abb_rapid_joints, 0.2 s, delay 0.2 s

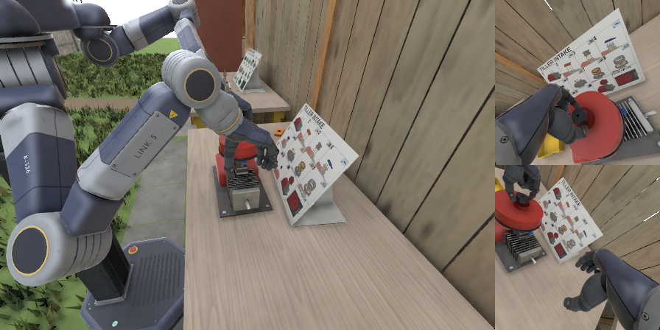R joints 66 55 -52 108 63 -94 -6, 466 -290 324, 0 0 -100, 91 43 0, 68, tips 15 5 124, 21 88 125, 4 88 125, -13 89 121, -28 91 109. L joints 10 107 -112 97 66 -71 103, 505 9 279, 0 0 -100, -99 -15 0, 24, tips 14 -19 124, 15 -73 125, 7 -43 67, -9 -40 60, -22 -39 54. Torso joints 632. Base. Camera 380 -688 606, 18 81 -56, 98 -21 1
T_ROB_R: MoveAbsJ [66.1,54.8,-52.4,107.9,63.1,-93.9,-5.7], vmax, fine, tool0;
T_ROB_R: g_MoveTo 67.8;
T_ROB_R: Set_thumb [14.9,5.3,124.5];
T_ROB_R: Set_index [20.9,87.9,125.3];
T_ROB_R: Set_middle [4.0,88.3,125.1];
T_ROB_R: Set_ring [-12.5,89.0,121.3];
T_ROB_R: Set_little [-27.8,90.7,108.7];
T_ROB_L: MoveAbsJ [10.4,107.5,-112.2,96.7,66.3,-70.8,103.1], vmax, fine, tool0;
T_ROB_L: g_MoveTo 23.9;
T_ROB_L: Set_thumb [14.3,-19.4,124.0];
T_ROB_L: Set_index [14.7,-73.3,125.2];
T_ROB_L: Set_middle [6.7,-43.4,67.3];
T_ROB_L: Set_ring [-9.3,-40.2,59.7];
T_ROB_L: Set_little [-21.6,-39.4,54.1];
Set_torso [632.0];
Set_base [0.0,0.0,0.0];

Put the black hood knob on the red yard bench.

T_ROB_R: MoveAbsJ [66.1,54.7,-52.4,107.8,63.1,-93.8,-5.8], vmax, fine, tool0;
T_ROB_R: Set_thumb [14.9,5.1,124.2];
T_ROB_R: Set_index [20.9,87.5,125.2];
T_ROB_R: Set_middle [4.0,88.2,124.9];
T_ROB_R: Set_ring [-12.6,88.8,121.3];
T_ROB_R: Set_little [-27.8,90.9,109.1];
T_ROB_L: MoveAbsJ [24.3,108.5,-112.4,99.3,72.9,-38.9,55.7], vmax, fine, tool0;
T_ROB_L: g_MoveTo 17.3;
T_ROB_L: Set_thumb [15.3,-24.3,124.0];
T_ROB_L: Set_index [15.7,-68.9,125.2];
T_ROB_L: Set_middle [5.7,-43.3,73.9];
T_ROB_L: Set_ring [-10.3,-40.3,66.4];
T_ROB_L: Set_little [-20.7,-39.4,59.5];
Set_base [0.2,0.0,0.0];
